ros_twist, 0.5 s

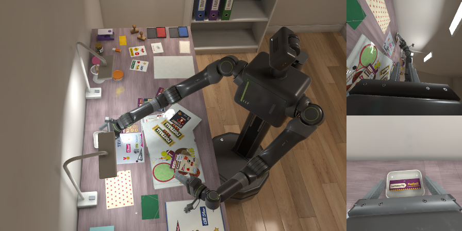R 681 -630 40, 58 -46 -67, -62 -78 0, 110. L 645 -113 208, -1 -98 -20, 3 -20 98, 20. Camera 1161 189 1596, -46 -32 -83, -63 77 5

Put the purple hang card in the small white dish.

right_twist: {linear: {x: -0.078, y: 0.062, z: 0.147}, angular: {x: 0.00, y: 0.00, z: 0.00}}
right_gripper: {position: 0.110}
left_twist: {linear: {x: -0.001, y: -0.001, z: 0.000}, angular: {x: 0.00, y: 0.00, z: 0.00}}
left_gripper: {position: 0.064}
